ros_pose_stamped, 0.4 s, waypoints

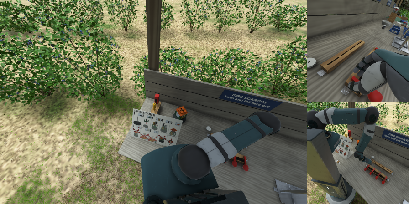R 189 -391 91, 42 -9 -90, -30 -95 -5, 25, tips 15 27 125, 21 67 126, 4 67 125. Base. Camera 13 159 1051, 59 -10 -80, -17 -98 0
pose: {position: {x: 0.1889, y: -0.3906, z: 0.0913}, orientation: {x: 0.963, y: -0.152, z: 0.220, w: 0.011}}
gripper: {position: 0.0252}
thumb: {thumb_x: 0.0147, thumb_y: 0.0267, thumb_z: 0.1245}
index: {index_x: 0.0208, index_y: 0.0667, index_z: 0.1256}
middle: {middle_x: 0.0042, middle_y: 0.0671, middle_z: 0.1252}
base: {forward: 0.0000, left: 0.0000, turn_left: 0.000}

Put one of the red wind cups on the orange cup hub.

pose: {position: {x: 0.1666, y: -0.4019, z: 0.0713}, orientation: {x: 0.944, y: -0.205, z: 0.254, w: 0.045}}
thumb: {thumb_x: 0.0148, thumb_y: 0.0264, thumb_z: 0.1246}
index: {index_x: 0.0207, index_y: 0.0668, index_z: 0.1257}
middle: {middle_x: 0.0042, middle_y: 0.0672, middle_z: 0.1252}
